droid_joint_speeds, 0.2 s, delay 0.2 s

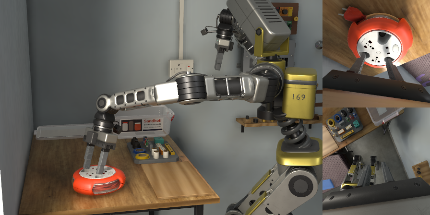R joints 127 57 -77 131 126 -103 66, 269 -181 323, 16 5 -99, 26 -96 -1, 30. L joints 99 54 -117 68 -96 70 -101, 547 471 71, 15 27 -95, -88 47 0, 58. Torso joints 316. Base. Camera -58 1747 594, 28 -93 -23, -96 -29 1

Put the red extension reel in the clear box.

[0.00, 0.00, 0.00, 0.00, 0.00, 0.00, 0.00, 0.73, 0.01, 0.01, 0.00, 0.07, -0.02, 0.01, 0.06, 0.47, 0.000, 0.000, 0.000, 0.00]
